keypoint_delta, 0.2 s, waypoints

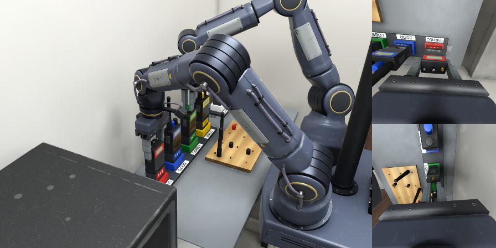R 11 585 1080, 0 100 0, -90 0 44, 13. L -91 620 877, 0 100 0, -45 0 -89, 59. Base. Camera 763, 0 52 86, 100 -1 0

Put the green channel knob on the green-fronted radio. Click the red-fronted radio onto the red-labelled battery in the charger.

R500503500488500506512499494 L500502500505501509496500492 B500500500
